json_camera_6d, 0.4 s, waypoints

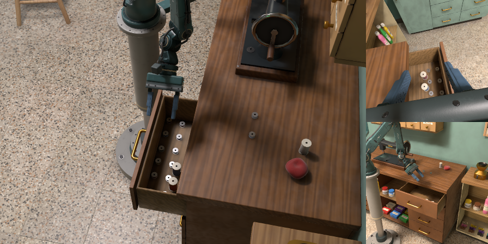R -67 -26 1496, -13 99 6, -99 -13 9, 66. Camera 2087, 0 -59 -81
{"arm": {"position": [-0.067, -0.026, 1.496], "rotation": [-0.100, 0.047, -0.994, -0.987, -0.134, 0.093], "gripper": 0.066}}

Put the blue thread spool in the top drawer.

{"done": true}
